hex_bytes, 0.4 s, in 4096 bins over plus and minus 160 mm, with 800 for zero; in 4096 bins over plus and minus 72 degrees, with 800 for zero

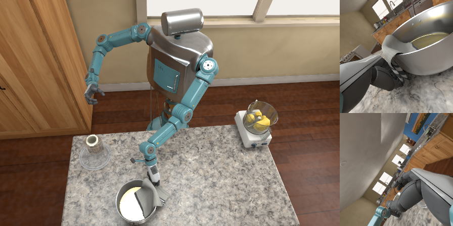R -333 1030 824, 79 -21 -57, -59 0 -81, 44, tips 15 18 124, 21 76 125, 4 77 125. L -14 1271 424, -8 99 -11, -56 5 83, 0, tips 15 -38 125, 21 -50 125, 4 -50 125. Camera 1289, 5 81 58, 100 -7 0

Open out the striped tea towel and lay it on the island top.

8008008008008008008B38008008008008008008008008008088067B3800800800FFF82572E7697F58967A380684C7D2
